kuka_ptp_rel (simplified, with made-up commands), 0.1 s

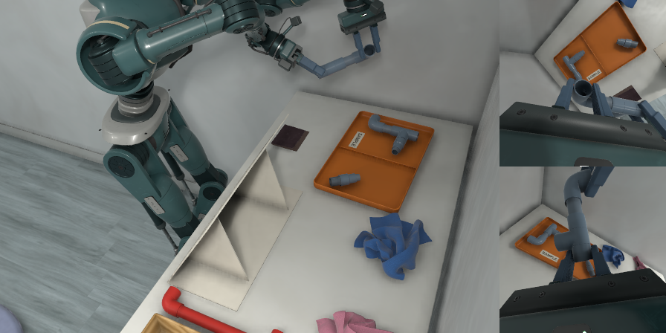R joints 109 -11 -123 96 -128 90 -92, 519 37 1048, 87 -26 -42, 7 -78 62, 32. L joints 81 1 -44 51 44 -99 -37, 650 49 1111, 30 -9 -95, -91 -33 -26, 33. Torso joints 446. Base. Camera 553 -1126 1726, -17 73 -66, 98 16 -7

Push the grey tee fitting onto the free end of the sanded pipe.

R: PTP_REL {A1 -0.05, A2 -0.10, A3 -0.01, A4 0.25, A5 0.02, A6 0.22, A7 0.28}
R: GRIP(0.2)
L: PTP_REL {A1 0.50, A2 -0.25, A3 0.05, A4 -1.10, A5 0.01, A6 0.31, A7 -0.51}
L: GRIP(1.4)
